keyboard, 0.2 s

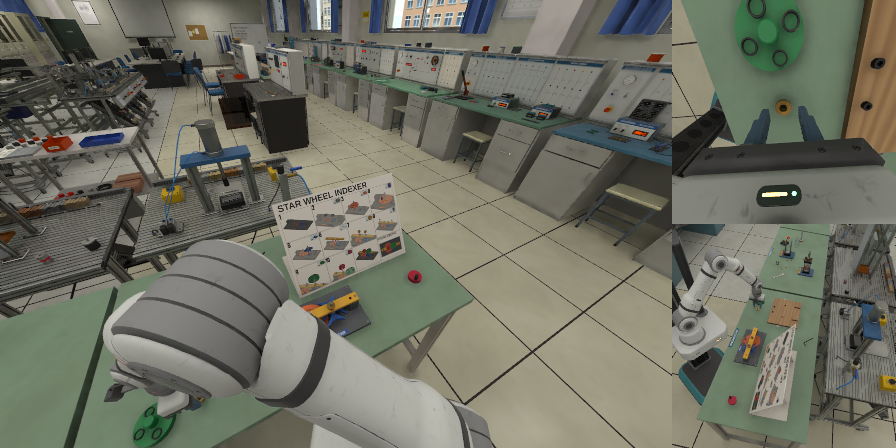R -344 671 147, -1 100 0, -43 0 90, 41. Base. Camera 715, 0 65 76, 100 0 0

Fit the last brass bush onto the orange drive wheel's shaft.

> f10 s1
